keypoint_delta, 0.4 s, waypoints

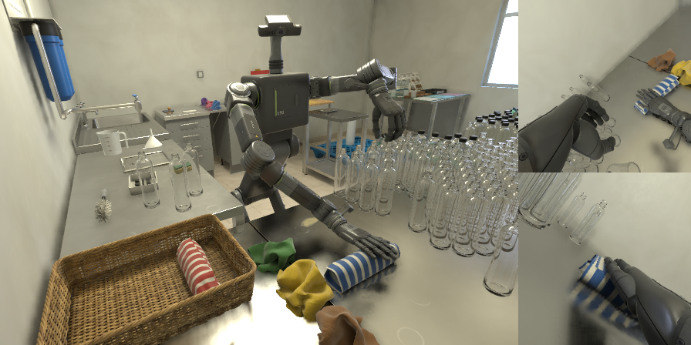R 328 613 708, 29 83 -48, 46 -56 -69, 30, tips 55 104 74, 27 143 97, 4 153 102, -18 145 98, -40 123 85. L 399 251 887, 0 100 0, -38 0 93, 31, tips 15 -24 124, 21 -70 125, 4 -70 125, -13 -70 122, -28 -72 110. Base. Camera 604, -2 38 93, 100 4 0

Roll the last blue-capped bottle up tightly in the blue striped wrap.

R495500510498500500498500500t500501499i500500501m500500500r500499501 L500500500497501503501501495t500500500r500500500l500500500 B500500500
